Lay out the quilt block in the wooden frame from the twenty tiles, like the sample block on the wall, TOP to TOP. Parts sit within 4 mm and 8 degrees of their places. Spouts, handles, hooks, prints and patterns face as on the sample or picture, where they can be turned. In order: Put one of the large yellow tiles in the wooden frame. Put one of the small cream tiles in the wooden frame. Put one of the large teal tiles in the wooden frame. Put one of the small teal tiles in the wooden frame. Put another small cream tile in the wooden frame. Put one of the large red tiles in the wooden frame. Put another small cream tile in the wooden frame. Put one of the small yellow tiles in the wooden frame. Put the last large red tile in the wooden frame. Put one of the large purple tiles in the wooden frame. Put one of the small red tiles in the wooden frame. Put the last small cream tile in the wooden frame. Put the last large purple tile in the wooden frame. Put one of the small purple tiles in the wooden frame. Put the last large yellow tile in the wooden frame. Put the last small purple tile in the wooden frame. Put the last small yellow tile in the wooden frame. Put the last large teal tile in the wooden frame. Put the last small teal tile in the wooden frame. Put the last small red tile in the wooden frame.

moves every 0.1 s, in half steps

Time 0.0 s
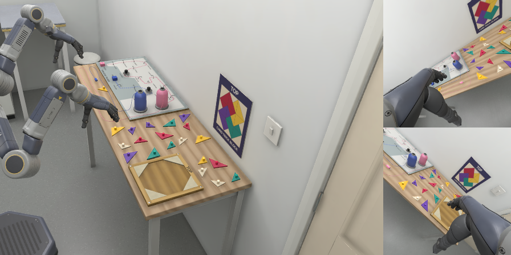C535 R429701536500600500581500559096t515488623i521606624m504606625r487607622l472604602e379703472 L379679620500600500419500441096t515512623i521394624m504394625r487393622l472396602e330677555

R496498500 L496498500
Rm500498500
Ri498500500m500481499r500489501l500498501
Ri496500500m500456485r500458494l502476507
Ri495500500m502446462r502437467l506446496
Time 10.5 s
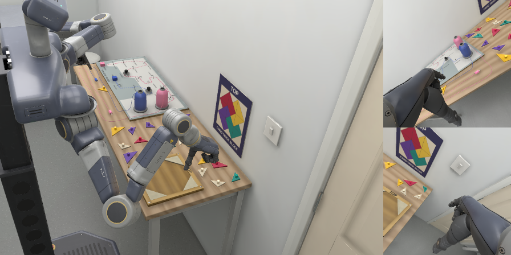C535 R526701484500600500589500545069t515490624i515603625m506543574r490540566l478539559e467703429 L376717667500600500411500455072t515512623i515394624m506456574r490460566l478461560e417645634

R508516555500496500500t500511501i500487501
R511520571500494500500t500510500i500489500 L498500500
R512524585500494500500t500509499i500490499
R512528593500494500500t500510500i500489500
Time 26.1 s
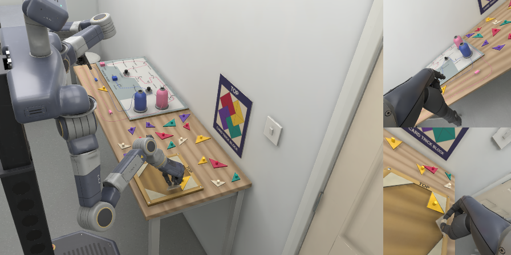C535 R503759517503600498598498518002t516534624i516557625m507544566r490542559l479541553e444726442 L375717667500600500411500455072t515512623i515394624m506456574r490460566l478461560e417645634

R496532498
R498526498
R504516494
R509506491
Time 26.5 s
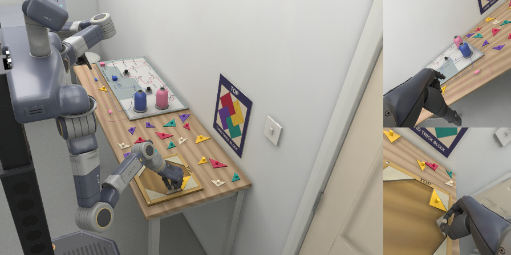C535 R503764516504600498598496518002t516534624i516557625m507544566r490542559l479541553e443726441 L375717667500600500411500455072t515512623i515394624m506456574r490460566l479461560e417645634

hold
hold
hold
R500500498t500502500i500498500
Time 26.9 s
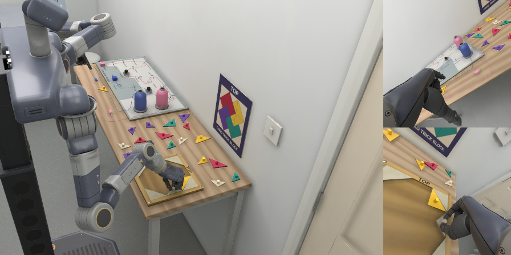C535 R504764516504600498598496518002t516534624i516557625m507544566r490542559l479541553e443726441 L375717667500600500411500455072t515512623i515394624m506456574r490460566l478461560e417645634

Rt499500500i500499500
Rt500499500i500501500
R498502498t500497500i500503500
Rt501496500i500504500
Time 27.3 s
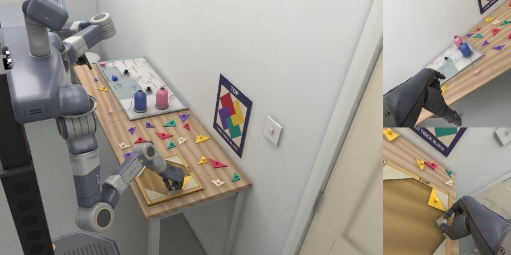C535 R504765516504600498598496518005t516531624i516559625m507544566r490542559l479541553e443726441 L375717667500600500411500455072t515512623i515394624m506456574r490460566l478461560e417645634

Rt500492500i499510500m500500502r500500502l500500501
Rt499494500i499509500r500500503
Rm500500502r500500504l500499502
Rm500500502r499500503
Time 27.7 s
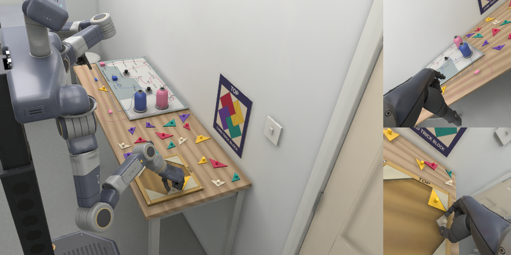C535 R504765516504600498598496518016t515525624i515568625m507544568r490542562l478540555e443726441 L375717667500600500411500455072t515512623i515394624m506456574r490460566l479461560e417645634

Ri500501500l500500502
Rm499500502r500500502l500500502
Rm499500502
Rm500500502l500500502
Rm500500502r500499501
R498488498m500500502
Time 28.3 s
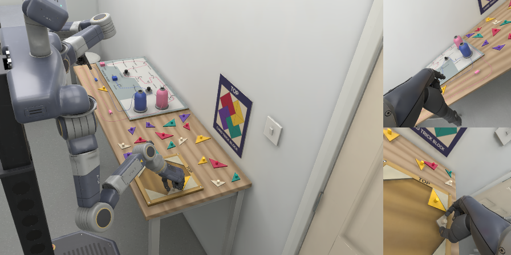C535 R504764516504600498598496518017t515524624i515569625m506544572r490541565l478540558e443726441 L375717667500600500411500455072t515512623i515394624m506456574r490460566l478461560e417645634

R498472498m500500502r500499501l501499501
R497458512500502498500m500500502
R495450538500504500500
R494456558500506500500e504536588
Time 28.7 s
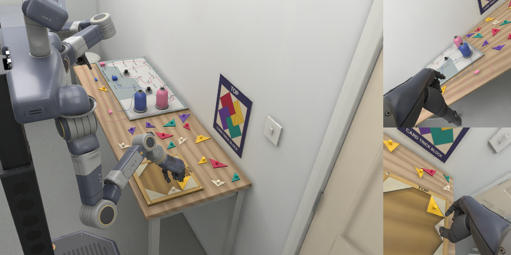C535 R504755521505600498599496516017t515524624i515569625m506543574r490540566l479539559e444728447 L375717667500600500411500455072t515512623i515394624m506456574r490460566l479461560e417645634

R490474565502506502500e494534596
R488490565500506502500
R485494569500506500500
R483494579502506500500
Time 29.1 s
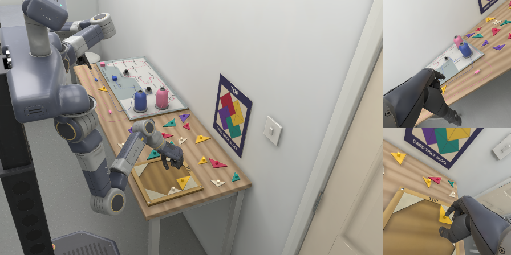C535 R501753536503600498599497511017t515524624i515569625m506543574r490540566l479539559e449732463 L375717667500600500411500455072t515512623i515394624m506456574r490460566l478461560e417645634

R474496590502506500500
R463498598502508500500e573474577
R453500599502508502500e558472586
R443502596504508502500e538474591
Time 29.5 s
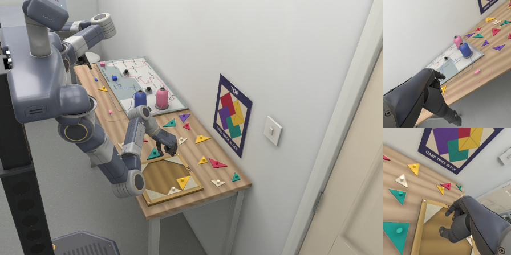C535 R493753558502600498600498504017t515524624i515569625m506543574r490540566l479539559e463727480 L375717667500600500411500455072t515512623i515394624m506456574r490460566l478461560e417645634

R438508588504508502500e518478587
R441514574502506502500e505482576
R450520557502506502500
R468526536
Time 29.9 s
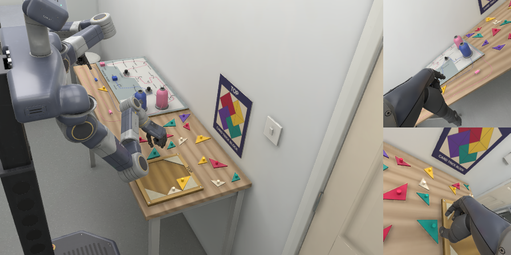C535 R481757573501600499600499499017t515524624i515569625m506543574r490540566l479539559e465723496 L375717667500600500411500455072t515512623i515394624m506456574r490460566l478461560e417645634

R481526519502502500500
R492516505
hold
hold
